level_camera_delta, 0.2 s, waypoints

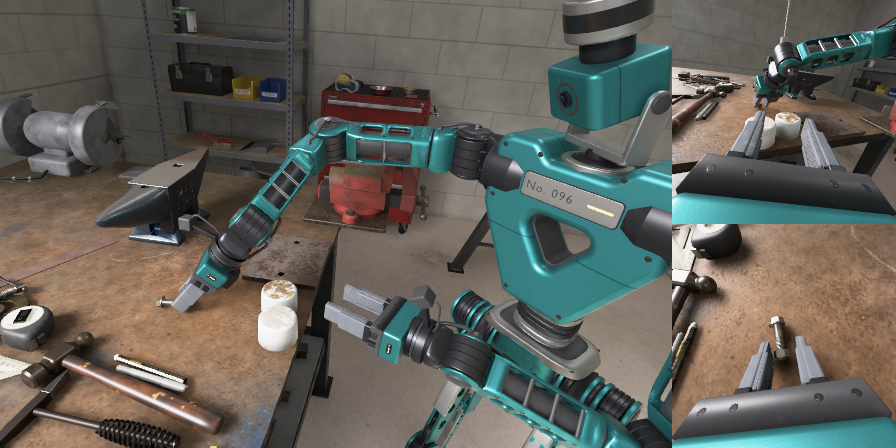R -262 497 612, -64 77 -2, -3 0 100, 33. L 35 420 521, -85 -3 52, 52 3 85, 51. Camera 518, 3 46 89, 100 -6 0

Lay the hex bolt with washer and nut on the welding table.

R501484500500500500508 L500500500500500500500
